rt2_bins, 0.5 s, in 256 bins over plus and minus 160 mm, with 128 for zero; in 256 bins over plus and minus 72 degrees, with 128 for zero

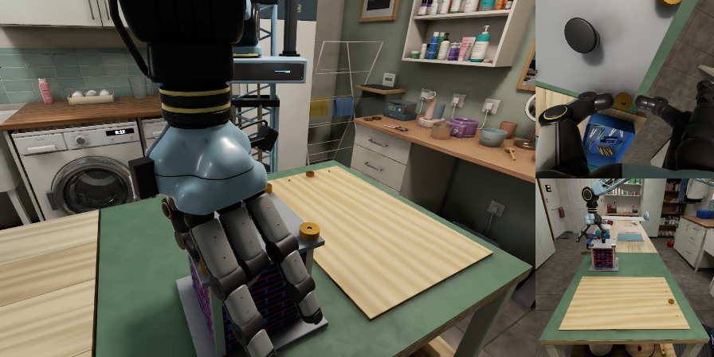R 958 -26 174, 0 0 -100, 76 64 0, 34, tips 0 -30 158, 30 118 162, 0 27 160, -30 116 164. Base. Camera 1213 17 413, -89 7 -44, 7 100 1

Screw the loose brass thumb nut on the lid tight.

0 128 127 128 128 128 172 218 128 128 128 128 130 127 128 128 128 128 130 127 128 128 128
